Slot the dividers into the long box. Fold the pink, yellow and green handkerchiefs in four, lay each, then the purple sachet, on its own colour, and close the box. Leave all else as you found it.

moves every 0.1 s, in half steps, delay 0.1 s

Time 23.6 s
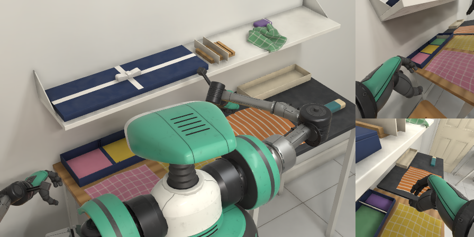C537 R543781645473588539583500556017t515531625i524563626m506562625r490540566l478539560e605745565 L407805552539588526504527404050t515486624i524421625m506421625r490460566l478461559e389752434

R540356525
R536360531
R522376550e465478536
R507396571e444474548
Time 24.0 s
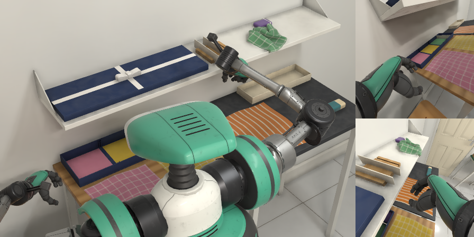C537 R550753651474588539583500556017t515531625i524563626m506562625r490540566l478539560e601742568 L407805552539588527504527404050t515486624i524421625m506421625r490460566l478461559e390752434

R489420591e426474557
R475444600e411472560
R463470594
R460488577
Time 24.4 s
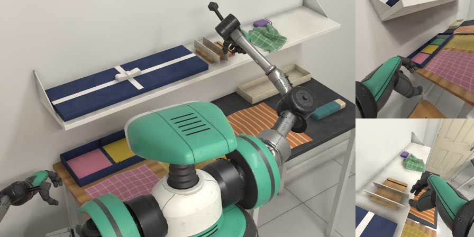C537 R547738669473589538583501556017t515531625i524563626m506562625r490540566l478539560e584736579 L407805552539588526504527404050t515486624i524421625m506421625r490460566l478461559e389752434

R468498552
R482502531
R493502514
hold
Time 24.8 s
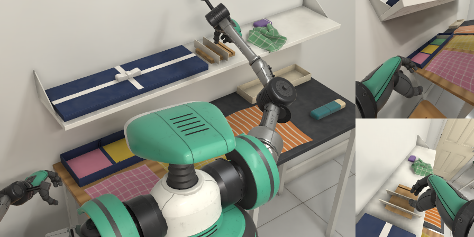C537 R542738678474589538583501556017t515531625i524563626m506562625r490540566l478539560e576734582 L407805552539588526504527404050t515486624i524421625m506421625r490460566l478461559e389752434

hold
hold
hold
R495508508i500499500
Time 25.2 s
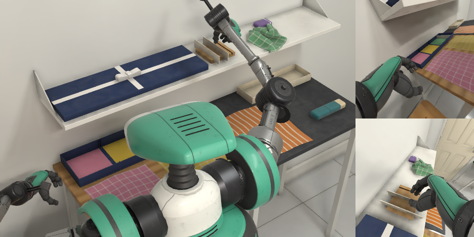C537 R542738678474588539583500556017t515531625i524563626m506562625r490540566l478539560e576734582 L407805552539588526504527404050t515486624i524421625m506421625r490460566l478461559e389752434

R493520516
R488534523500500502500
R490542523
R493538518
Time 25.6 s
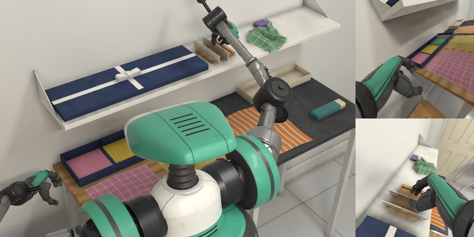C537 R540744682473588539583501556016t515531625i524562626m506562625r490540566l478539560e574736583 L407805552539588526504527404050t515486624i524421625m506421625r490460566l478461559e389752434

R495528508
R498514502
hold
hold
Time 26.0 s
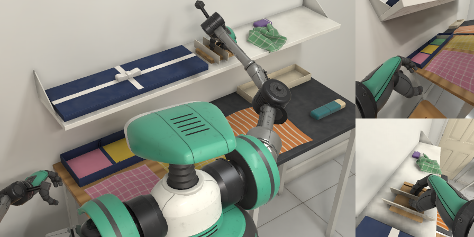C537 R539747684473588539583501556016t515531625i524562626m506562625r490540566l478539560e574737584 L407805552539588526504527404050t515486624i524421625m506421625r490460566l478461559e389752434

Rt500503500i500497500m500497500
Rt500505500i500494500m500495500
Rt500505500m500495500
Rt500505500i500494500m500495500
Rt500505500i500494500m500495500
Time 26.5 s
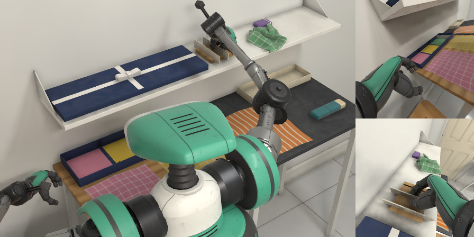C537 R539747684473588539583501556005t515536625i524556626m506557625r490540566l478539560e574737584 L407805552539588526504527404050t515486624i524421625m506421625r490460566l478461559e389752434

Rt500505500i500495500m500495500
Rt500502500m500497500
Rt500505498i499497498m500499499r500500499l500500499
Rt500507497i499497498m500499498r500500497l501500497
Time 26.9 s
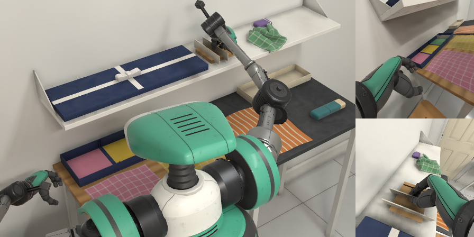C537 R539747683473588539583501556000t515538625i524552626m506554626r490540566l478539560e574737584 L407805552539588526504527404050t515486624i524421625m506421625r490460566l478461559e389752434

Rt500509497i499495498m500496498
Rr500500497
Rr500500497l500500498
R500494500
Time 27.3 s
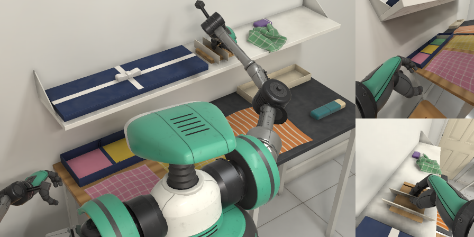C537 R539747684473588539583501556000t515539625i524552626m507553625r490540562l479539556e574737584 L407805552539588526504527404050t515486624i524421625m506421625r490460566l478461559e389752434

R500486498
R501472492t501508498r500501498l500501498
R503460480
R507456454
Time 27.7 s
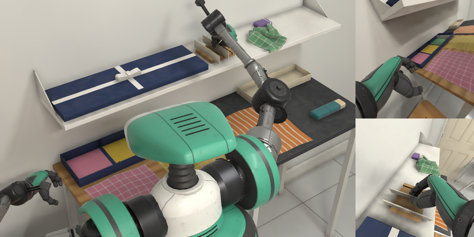C537 R539743682473588539583501556000t515539625i524552626m507553625r490541560l479540554e574735583 L407805552539588526504527404050t515486624i524421625m506421625r490460566l478461559e389752434

R514462421
R518476389
R518494365
R513512353
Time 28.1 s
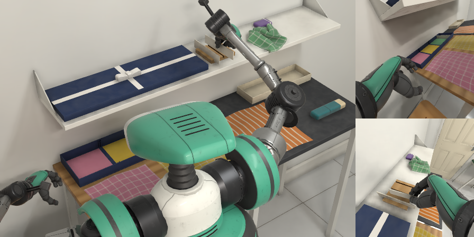C537 R542737662473588540583500556000t515539625i524552626m507553625r490541559l479540554e588737577 L407805552539588526504527404050t515486624i524421625m506421625r490460566l478461559e389752434

R509526348
R501542356
R489558371
R472580394
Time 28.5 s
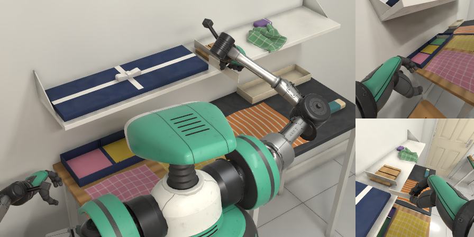C537 R543745633473587541583499556000t515539625i524552626m507553625r490541559l479540554e603741567 L407805552539588526504527404050t515486624i524421625m506421625r490460566l478461559e389752434

R452604420
R438624439
R431632451496500500500
R429632455
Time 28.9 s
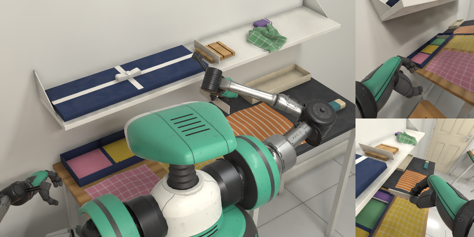C537 R532768619474588540583499555000t515539625i524552626m507553625r490541559l479540554e603744567 L407805552539588526504527404050t515486624i524421625m506421625r490460566l478461559e389752434

R427628457t502508498r500501499l500501500e453522543
R418622466
R407610485
R393602506
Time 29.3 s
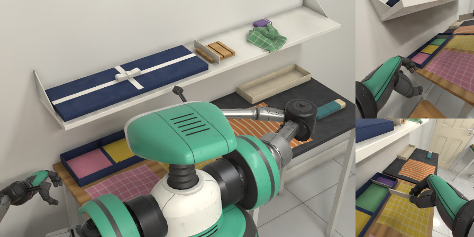C537 R513795613474588539583500555000t516539625i524552626m507553626r490542559l478541554e590750577 L407805552539588526504527404050t515486624i524421625m506421625r490460566l478461559e389752434

R384590524
R385574542e385524542
R391556562504498502500e391510530
R403534585510498507500e404504519
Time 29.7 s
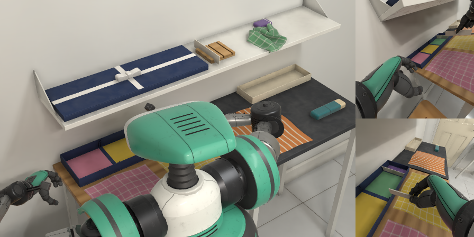C537 R490810623473588540583500556000t516539625i524552626m507553626r490542559l478541554e566756585 L407805552539588526504527404050t515486624i524421625m506421625r490460566l478461559e390751434

R416520600509500509500
R428508605510500507500
R441504596508500507500
R454504577506498504500
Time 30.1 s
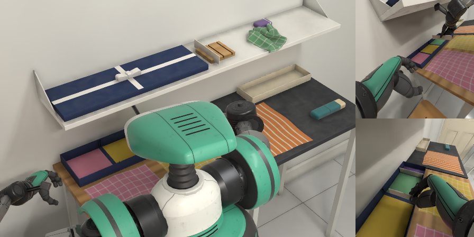C537 R477813640471585544583500555000t516539625i524552626m507553626r490542559l478541554e550758586 L407805552539588526504527404050t515486624i524421625m506421625r490460566l478461559e390751434

R468504556
R479502537
R490500521
hold
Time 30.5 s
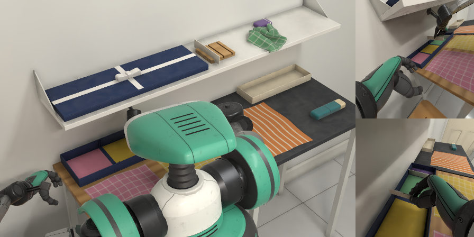C537 R471814648469584545583500556000t516539625i524552626m507553626r490542559l478541554e543759585 L407805552539588526504527404050t515486624i524421625m506421625r490460566l478461559e389751434

hold
hold
hold
R504502502500502502500
R508508505498504504500
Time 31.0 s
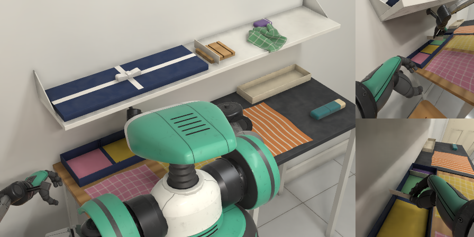C537 R471814648469583545583501556000t516539625i524552626m507553626r490542559l478541554e543759585 L407805552539588526504527404050t515486624i524421625m506421625r490460566l478461559e390751434

R512512505498504506500
R510512505498502504500
R508514503
R504514502
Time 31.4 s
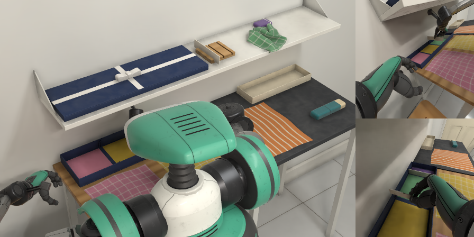C537 R473817649468583545584504554000t516539625i524552626m507553626r490542559l478541554e544760585 L407805552539588526504527404050t515486624i524421625m506421625r490460566l478461559e389751434

R504514500
R504512500500502500500
R504510498
hold
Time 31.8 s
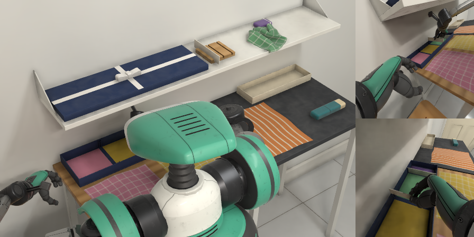C537 R474819650468583545584504553000t516539625i524552626m507553625r490542559l478541554e544761585 L407805552539588526504527404050t515486624i524421625m506421625r490460566l478461559e389751434

R502500498
hold
hold
hold
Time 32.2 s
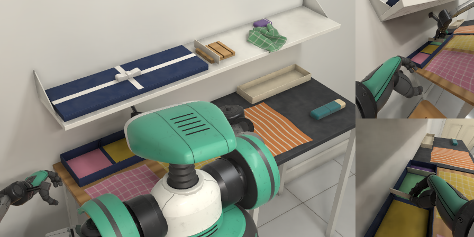C537 R474820650468583545584504553000t516539625i524552626m507553625r490542559l478541554e545761585 L407805552539588526504527404050t515486624i524421625m506421625r490460566l478461559e389751434

R500502498498498500500
R500506498
R500508500494498498500
R498506502490500495500
R498504504490500495500
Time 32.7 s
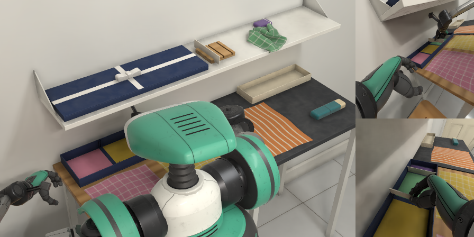C537 R474821649469585542584504554000t516539625i524552626m507553625r490542559l478541554e544761585 L407805552539588526504527404050t515486624i524421625m506421625r490460566l478461559e389751434

R498502502494500496500
R500502502
R500500500
hold
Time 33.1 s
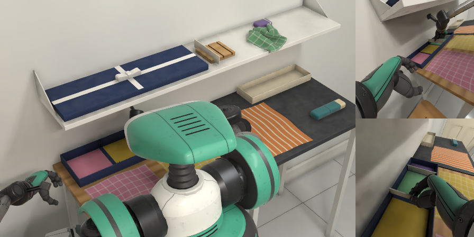C537 R474822650471587539584504554000t516539625i524552626m507553625r490542559l478541554e542761585 L407805552539588526504527404050t515486624i524421625m506421625r490460566l478461559e389751434

hold
R500504500t502514495i498493498m499495498
R500508500t502521492i497490497m499492496l500500499
R500516500t503523490i497488495m499490495r499501499
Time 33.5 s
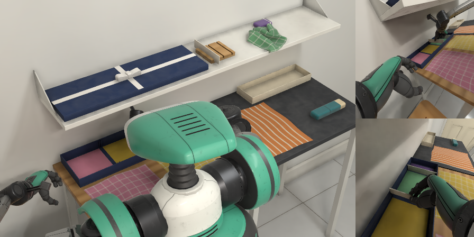C537 R474823650471587539584504554000t516540625i524553626m506553626r490542559l478541553e542762585 L407805552539588526504527404050t515486624i524421625m506421625r490460566l478461559e389751434

R502522500r499501498l500501498
R502524500i496488495
R502522500498502500500
R502514500
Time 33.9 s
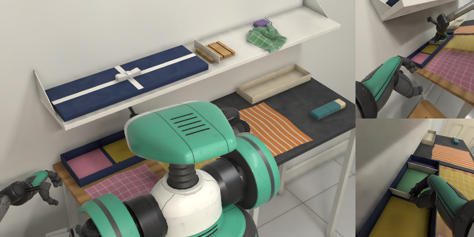C537 R474827650471588539584504554000t516540625i524552626m507553625r490543557l478542552e541763584 L407805552539588526504527404050t515486624i524421625m506421625r490460566l478461559e390751434

R502508500t502517494i498491497m499493497
R500502500t501506498i500497499m500498499
Rt500499500i501501500m500501500
Rt500499500i500502500m500501500
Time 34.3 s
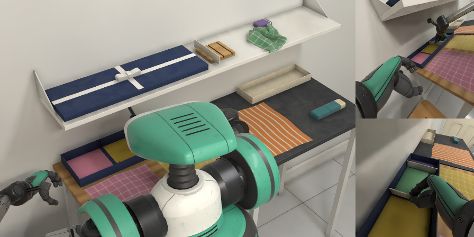C537 R474828650471588539585504553000t516538625i524553626m507553626r490543557l478542552e540764584 L407805552539588527504527404050t515486624i524421625m506421625r490460566l478461559e389751434

Rt500499500i500502500m500502500
Rt500498500i500503500m500503500
Rt500495500i500507500m500506500r500499501l500499501
Rt500492499i500509499m500507499r500498504
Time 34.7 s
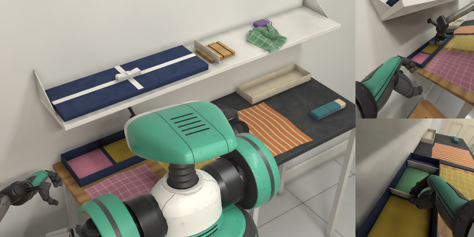C537 R474828650471588538585505553007t516536625i524556626m507557626r490542557l478542552e540764584 L407805552539588526504527404050t515486624i524421625m506421625r490460566l478461559e390751434

Rt500495500i500506500m500506500r500499504l501498503
Rt499498500i500503500m499503500
R500498500r500500502l501499505
R500494500r500500502
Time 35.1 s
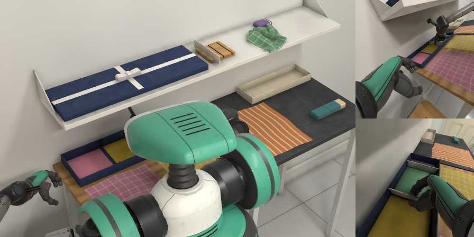C537 R474828650471588538585505553017t515531625i524562626m506562625r490541562l479539556e540764584 L407805552539588526504527404050t515486624i524421625m506421625r490460566l478461559e390751434

R502486498r500500502l500500504
R504470494r500500502l500500502
R511458489500500498500r500500502
R534454468500498498500r500500502
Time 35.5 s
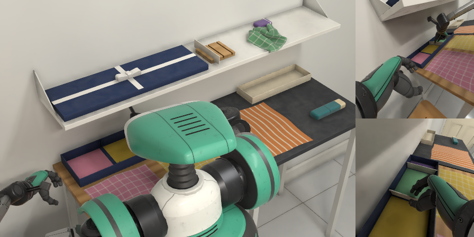C537 R476822648472588538584504553017t515531625i524562626m506562625r490541564l478539559e543762585 L407805552539588526504527404050t515486624i524421625m506421625r490460566l478461559e389751434

R558460442500498498500l501500501
R584468418500498496500r500499501
R599474403500498496500r500499501
R605472403500498496500
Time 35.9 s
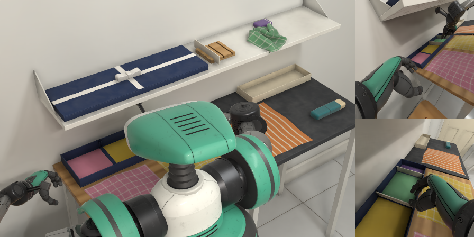C537 R493815632472588539583502555017t515531625i524562626m506562625r490540566l479539560e563758585 L407805552539588526504527404050t515486624i524421625m506421625r490460566l478461559e390751434

R602464417500498496500
R592438453
R581410490
R573386521
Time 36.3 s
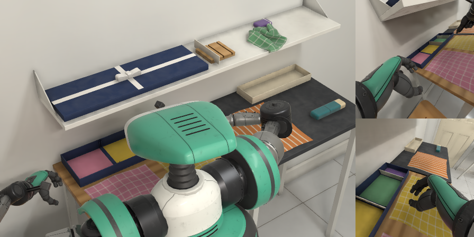C537 R509804624473588539583500556017t515531625i524562626m506562625r490540566l479539560e583752580 L407805552539588527504527404050t515486624i524421625m506421625r490460566l478461559e390751434

R570376535
R569370541500500498500
R569370541
R567370543
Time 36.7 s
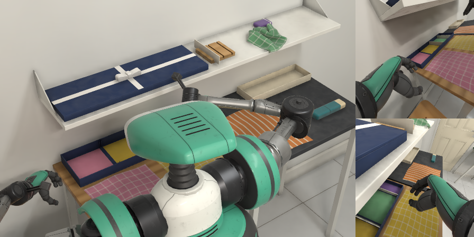C537 R523778631474588539583500556017t515531625i524562626m506562625r490540566l479539560e595745574 L407805552539588527504527404050t515486624i524421625m506421625r490460566l478461559e389751434

R567372543
R565374545
R560380553
R545394571
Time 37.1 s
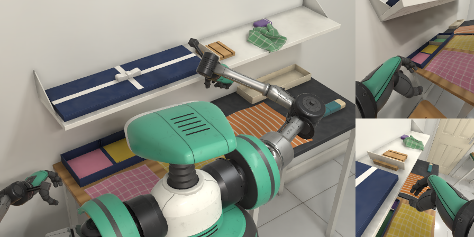C537 R537750643473588539583500556017t515531625i524562626m506562625r490540566l479539560e598740571 L407805552539588527504527404050t515486624i524421625m506421625r490460566l478461559e389751434

R529414592e462474527
R510436605e445470538
R494454608
R477478597
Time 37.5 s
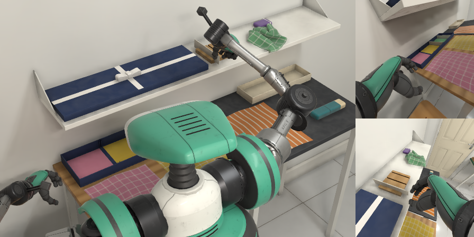C537 R539739661473589538583501556017t515531625i524563626m506562625r490540566l479539560e587735578 L407805552539588526504527404050t515486624i524421625m506421625r490460566l478461559e389752434

R466492578
R470502552
R482502529
R491502511
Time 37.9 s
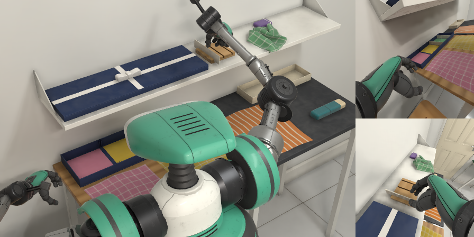C537 R534737672473589538583501556017t515531625i524563626m506562625r490540566l479539560e576732582 L407805552539588526504527404050t515486624i524421625m506421625r490460566l478461559e389752434

hold
hold
hold
hold
hold
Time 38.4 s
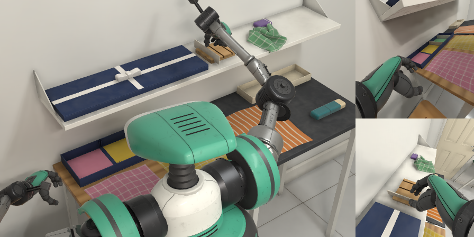C537 R533738673473588539583500556017t515531625i524563626m506562625r490540566l479539560e576733582 L407805552539588526504527404050t515486624i524421625m506421625r490460566l478461559e389752434

R497508508t500501500i500499500
R493520516
R488534523498502502500
R488540523
R491536515
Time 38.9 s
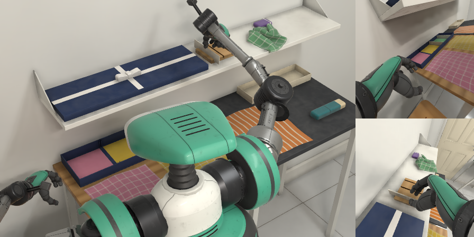C537 R531744677473588538583502555016t515532625i524562626m506562625r490540566l479539560e573734583 L407805552539588526504527404050t515486624i524421625m506421625r490460566l478461559e389752434

R495526508500500502500
R500512502
hold
hold
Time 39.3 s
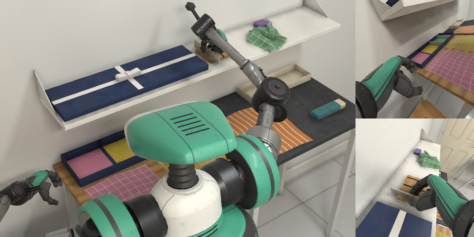C537 R531747678472588538583502555015t515532625i524562626m506562625r490540566l479539560e573735584 L407805552539588526504527404050t515486624i524421625m506421625r490460566l478461559e389752434

R498500500t500504500i500495500m500497500
Rt500506500i500493500m500495500
Rt500506499i500493499
Rt500506499i500493499m500495500
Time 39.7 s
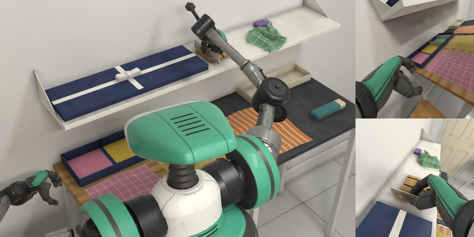C537 R530747678472588538583502555004t515538624i524555626m506558625r490540566l479539560e573735584 L407805552539588526504527404050t515486624i524421625m506421625r490460566l478461559e389752434

Rt500505500m500495500
Rt500499500i499500500m500495500
Rt500501500i499499500
Rt501506498i499496499m500499499r500500499l500500499
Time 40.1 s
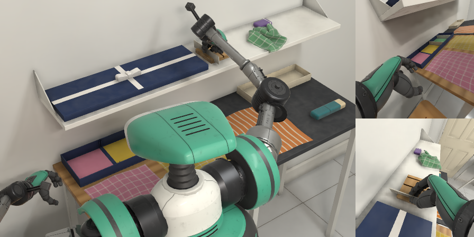C537 R531747678472588538583502555002t515537625i524553626m506554626r490540566l479539560e573735584 L407805552539588526504527404050t515486624i524421625m506421625r490460566l478461559e389752434

Rt501508497m500499498r500500497l500500497
Rt501508497i499495498m500498498
Rt500507498m500497499r500500497
Rr500500497l501500498
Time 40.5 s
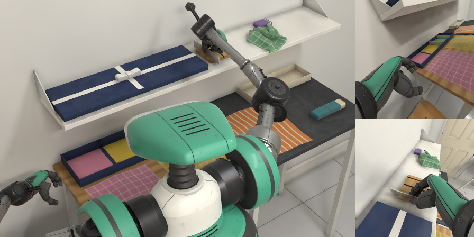C537 R530747678472588538583502555000t515539624i524552626m506554625r490540563l479539557e573735584 L407805552539588526504527404050t515486624i524421625m506421625r490460566l478461559e389752434

Ri499496499l501501498
hold
R500494498t501507498r500501498l500501498
R502486498
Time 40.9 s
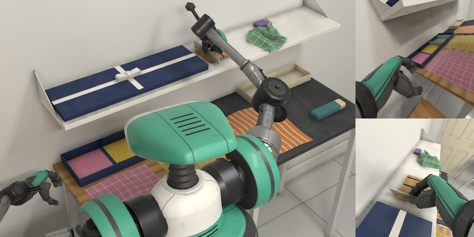C537 R531747678472588538583502555000t515539625i524553626m506554626r490541560l479541554e573735584 L407805552539588526504527404050t515486624i524421625m506421625r490460566l478461559e389752434

R503474492
R501462480
R502456452502500498500
R504460418
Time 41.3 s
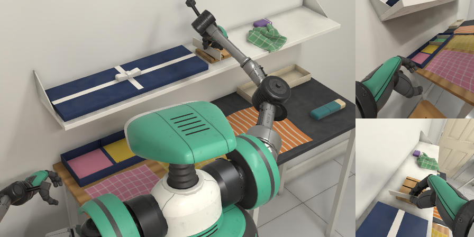C537 R531741673473588538583502555000t515539625i524552626m506554626r490541559l479541554e575733583 L407805552539588526504527404050t515486624i524421625m506421625r490460566l478461559e389752434

R502474386
R498490363500498498500
R492508359
R488520365
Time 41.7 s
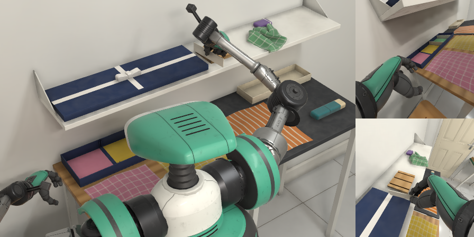C537 R531738648474588540583499556000t515539625i524552626m506554626r490541559l479541554e588735577 L407805552539588526504527404050t515486624i524421625m506421625r490460566l478461559e389752434

R485526375e540494473 Le500500500
R479532378e537470467
R475540378e528456468
R460562389e509460483
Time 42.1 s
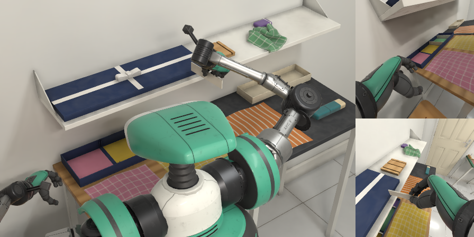C537 R527744623474588540583499556000t515539625i524552626m506554626r490541559l479541554e596731572 L407804552539588526504527404050t515486624i524421625m506421625r490460566l478461559e390751434

R445586408
R427606426
R416618438e429486541
R412620441e409462539
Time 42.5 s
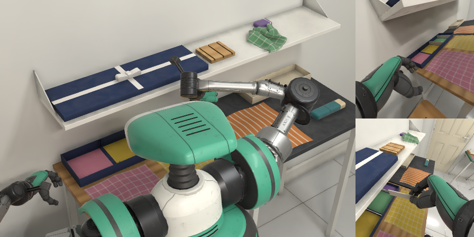C537 R514764607474588540583499556000t515539625i524552626m506554626r490541559l479541554e588728576 L407805552539588526504527404050t515486624i524421625m506421625r490460566l478461559e390751434

R414618444498500500500e395464540
R412612445e375476539
R407610451e359488534
R396602470e354508525
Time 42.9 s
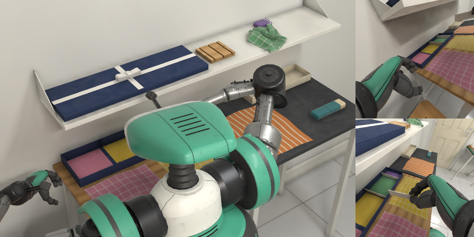C537 R496787596475588540583499555000t515539625i524552626m506554626r490541559l479541554e563722583 L407805552539588526504527404050t515486624i524421625m506421625r490460566l478461559e389752434

R385590488e354524515
R373584503
R369574514
R375560535502498504500
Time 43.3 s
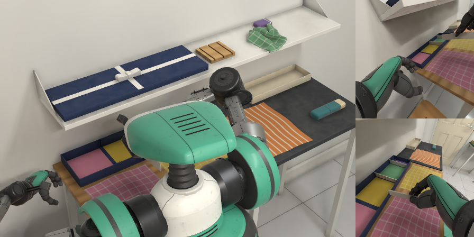C537 R471805595475588539583499555000t515539625i524552626m506554626r490541559l479541554e534729583 L407805552539588526504527404050t515486624i524421625m506421625r490460566l478461559e389751434

R385546558504498506500
R402526583508498507500
R416512602509498509500
R432506605509498509500
